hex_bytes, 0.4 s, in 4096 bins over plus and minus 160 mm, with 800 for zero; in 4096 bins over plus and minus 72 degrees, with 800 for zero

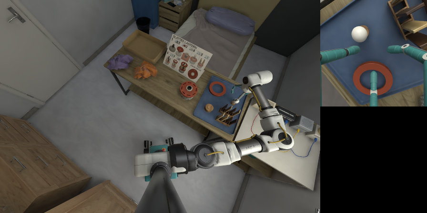R 632 904 442, 5 100 6, -100 5 0, 62, tips 0 -37 200, 32 19 199, -32 19 200. Base. Camera 1835, -1 93 36, 100 1 0

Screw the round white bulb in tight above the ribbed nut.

8796669B47CE8277CAA51800800800800800800800800800800800800
